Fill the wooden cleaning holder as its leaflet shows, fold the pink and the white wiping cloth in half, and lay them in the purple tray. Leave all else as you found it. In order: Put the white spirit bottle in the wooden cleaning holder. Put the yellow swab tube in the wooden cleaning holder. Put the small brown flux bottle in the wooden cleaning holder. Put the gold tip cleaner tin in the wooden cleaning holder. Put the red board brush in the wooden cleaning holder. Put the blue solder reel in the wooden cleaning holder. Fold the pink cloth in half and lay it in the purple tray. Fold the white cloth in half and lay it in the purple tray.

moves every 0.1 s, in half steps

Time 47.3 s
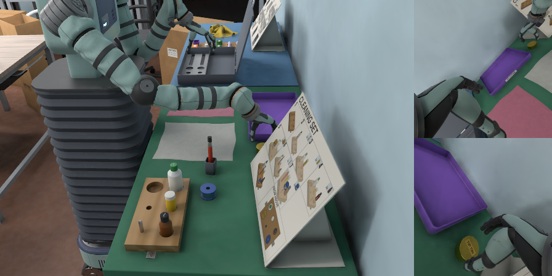C533 R545671520500600501598500519064t513501604i520577605m506578605e453610497 L492623610500600500400500507081t513510603i518411604m503410605e425635627

R499502502
hold
hold
hold
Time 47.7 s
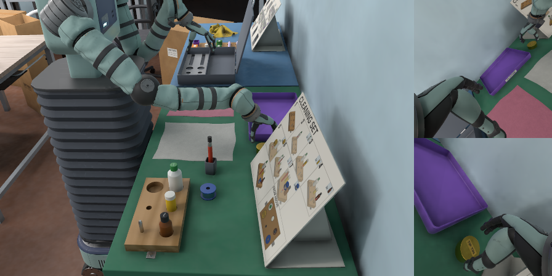C533 R545672521500600500598500519064t513501604i520577605m506578605e454610497 L492623610500600500400500507081t513510603i518411604m503410605e425635627

R497510500
R498526499497500500500
R498530499
R497526500
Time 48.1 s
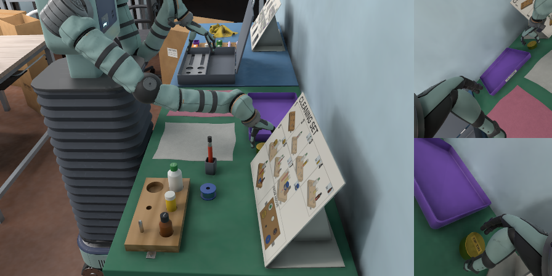C533 R545678520500600499598500519064t513501604i520577605m506578605e455610500 L492623610500600500400500507081t513510603i518411604m503410605e425635627

R499514502
R497502500
hold
hold
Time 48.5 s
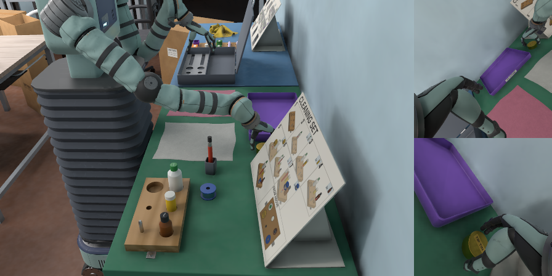C533 R545679520500600499598500519064t513501604i520577605m506578605e455610501 L492623610500600500400500507081t513510603i518411604m503410605e425635627

Rt500503500i500498500m500497500
Rt500509500i500492500m500492500
Rt500512500i500489500m500488500
Rt500511500i500489500m500489500
Rt500504500i500499500m500498500
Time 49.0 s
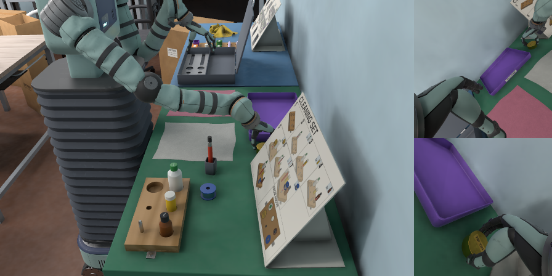C533 R545679520500600499598500519045t513510605i520568606m506568606e455610501 L492623610500600500400500507081t513510603i518411604m503410605e425635627

Rt500509499i500498500m500497499
Rt501516498i500495499m500495498
Rt501516498i500493499m500493498
R499494502t501516498i499491499m500490498
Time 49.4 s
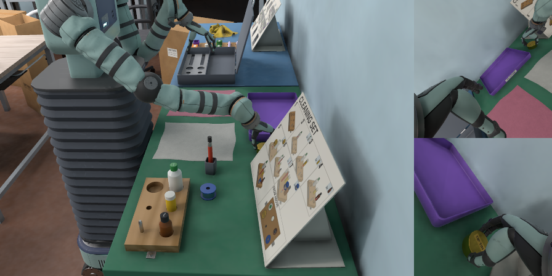C533 R545679520500600499598500519043t513512604i520568605m506568605e455610501 L492623610500600500400500507081t513510603i518411604m503410605e425635627

R497480500t501516497i499491499
R493462500500498500500
R474442495501492498500t501517497
R450430490501486498500
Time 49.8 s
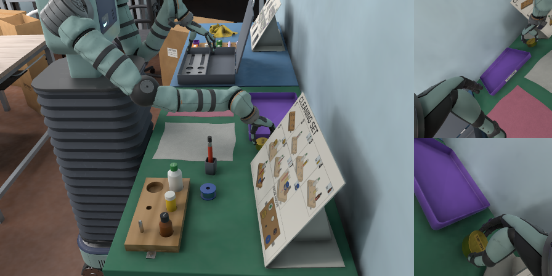C533 R543672520500600499598500521043t513512604i520567605m506567605e451612495 L492623611500600500400500507081t513510603i518411604m503410605e425635627

R423442482502480501500
R404462478502478501500
R397480478502478501500
R394492478500476503500
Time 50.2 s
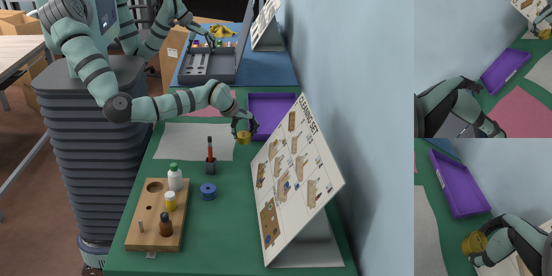C533 R524663515501600500593499536043t513512604i520567605m506567605e435615478 L492623610500600500400500507081t513510603i518411604m503410605e425635627

R394498478500474503500
R394500478502472501500
R394498475502472501500
R395498474502472501500
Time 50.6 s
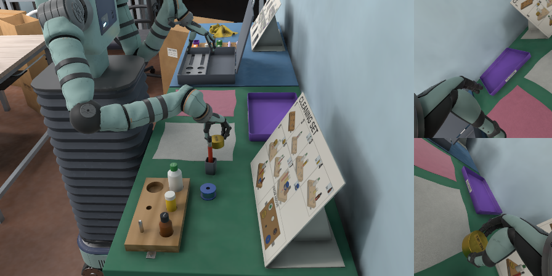C533 R502663510501600500584499554043t513512604i520568605m506567605e417613465 L492623610500600500400500507081t513510603i518411604m503410605e425635627

R397498470500472503500
R398498466500472503500
R399498462500472500500
R401500456500474500500
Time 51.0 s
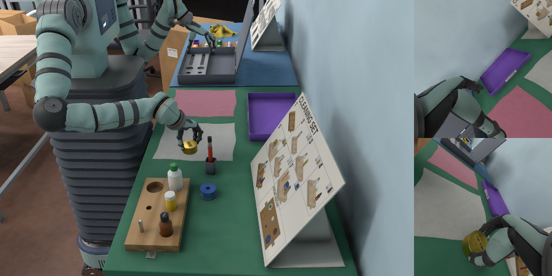C533 R479663503501600500571500570043t513512604i520567605m506567605e401602454 L492623610500600500400500507081t513510603i518411604m503410605e425635627

R407498448500474503500
R414498438500474503500
R429498424502476501500e450442480
R442500414500478500500
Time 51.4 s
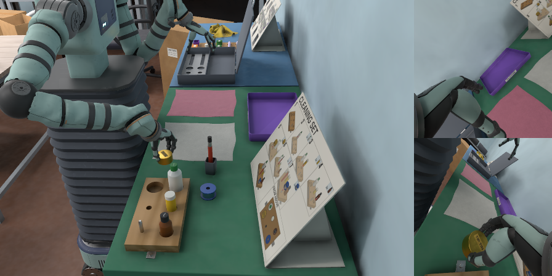C533 R461664489500600500557500582043t513512604i520567605m506567605e388588447 L492623610500600500400500507081t513510603i518411604m503410605e425635627

R464506408500482500500
R483514412499484502500
R495518446499490502500
R500520480499494502500
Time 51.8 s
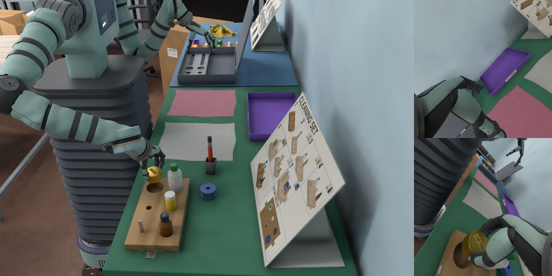C533 R456667472500600501547499588043t513512604i520567605m506567605e385587447 L492623610500600500400500507081t513510603i518411604m503410605e425635627

R501514496
R498508499
hold
R499498502
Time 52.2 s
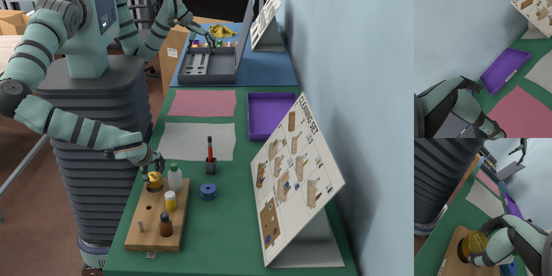C533 R456669471499600500546500589043t513512604i520567605m506567605e386589448 L492623610500600500400500507081t513510603i518411604m503410605e425635627

R499498502
hold
hold
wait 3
R500496503
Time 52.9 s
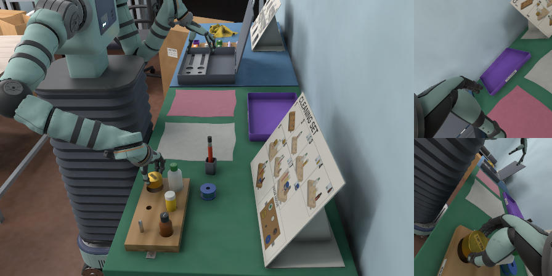C533 R456670471500600500546500589043t513512604i520567605m506567605e386589448 L492623610500600500400500507081t513510603i518411604m503410605e425635627

hold
hold
hold
R499500502
R497504500500500497500
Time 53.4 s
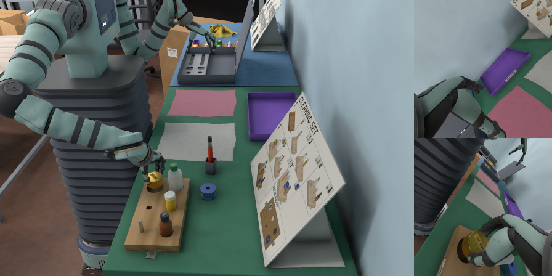C533 R456670471500600500546500589043t513512604i520567605m506567605e386590448 L492623610500600500400500507081t513510603i518411604m503410605e425635627

R497506498
R497506498500500497500
R497506500
R499506502
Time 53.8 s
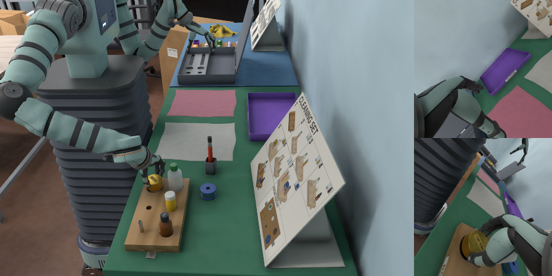C533 R456672471501600500546499589043t513512604i520567605m506567605e385591449 L492623610500600500400500507081t513510603i518411604m503410605e425635627

R499506502
R499506502
R499506502
R499506502
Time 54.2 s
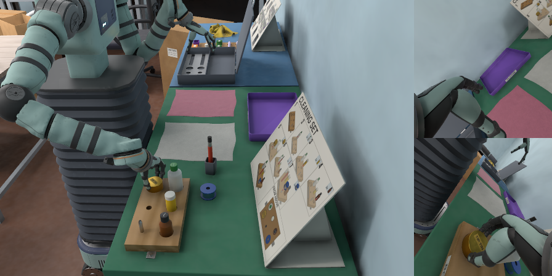C533 R456674471501600500546499589043t513512604i520567605m506567605e385593450 L492623610500600500400500507081t513510603i518411604m503410605e425635627

R499506502
R499506502
R498506503
R498504503
